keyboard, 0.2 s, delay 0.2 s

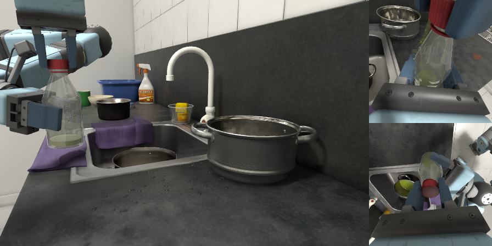R -215 -13 416, 0 100 1, -87 0 -49, 32. L -213 80 416, 98 19 -11, -11 0 -99, 52. Camera 395, 0 22 98, 100 0 0

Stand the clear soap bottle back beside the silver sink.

R> e9 x8 L> x5
